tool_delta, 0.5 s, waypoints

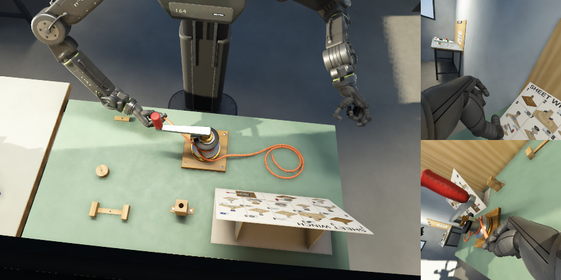R -134 941 521, 98 -2 20, 19 46 -87, 0, tips 12 41 103, 19 36 103, 5 40 104, -8 36 47, -18 35 43. L 441 737 390, -28 57 -77, -94 0 34, 26, tips 13 -13 90, 14 -66 91, 6 -37 62, -9 -34 55, -19 -34 49. Camera 1819, 4 91 41, 100 -4 0

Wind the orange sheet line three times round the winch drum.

R485454621505464530500t505527483i495487493m498484490r500500500l500499500 L500500500500500500501t500500501m500500500r500500499l500500499
